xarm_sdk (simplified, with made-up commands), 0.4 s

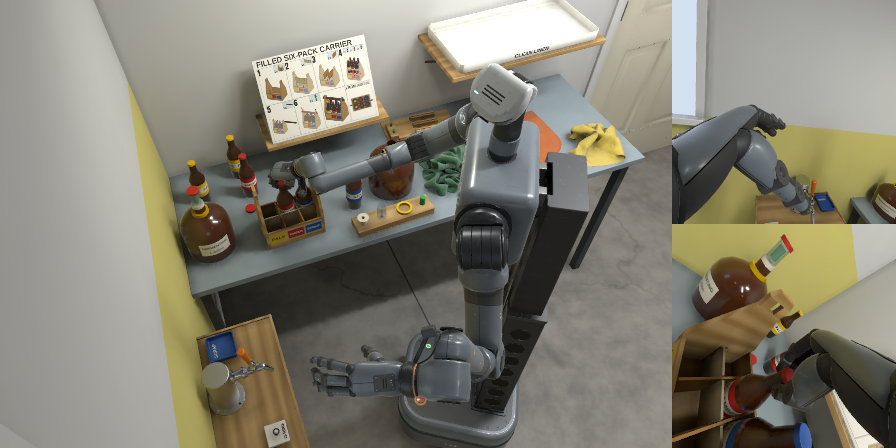R 720 -235 196, 16 -28 -95, 98 -5 18, 19, tips 17 30 123, 25 65 124, 6 66 124, -14 43 56. L 313 513 554, 70 -46 -55, -69 -64 -34, 96, tips 17 13 122, 29 -106 123, 6 -107 125, -18 -107 121. Base. Camera 153 973 1565, 19 -61 -77, -97 -24 -6
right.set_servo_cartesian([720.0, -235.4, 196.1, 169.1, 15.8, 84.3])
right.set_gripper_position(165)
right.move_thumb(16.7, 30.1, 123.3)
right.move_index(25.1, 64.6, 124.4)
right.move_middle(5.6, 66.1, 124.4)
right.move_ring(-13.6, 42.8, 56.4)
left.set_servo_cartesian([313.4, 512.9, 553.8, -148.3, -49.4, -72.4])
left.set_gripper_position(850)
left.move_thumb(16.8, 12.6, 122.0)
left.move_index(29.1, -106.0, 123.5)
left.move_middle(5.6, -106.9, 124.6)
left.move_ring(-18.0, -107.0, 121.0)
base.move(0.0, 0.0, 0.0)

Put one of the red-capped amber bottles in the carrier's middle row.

right.set_servo_cartesian([719.4, -235.3, 194.1, 169.3, 15.4, 84.2])
right.set_gripper_position(33)
right.move_thumb(18.8, 43.2, 119.3)
right.move_index(25.1, 57.6, 122.4)
right.move_middle(5.6, 60.0, 122.4)
right.move_ring(-13.4, 42.2, 56.8)
left.set_servo_cartesian([312.4, 513.1, 553.9, -148.3, -49.4, -72.5])
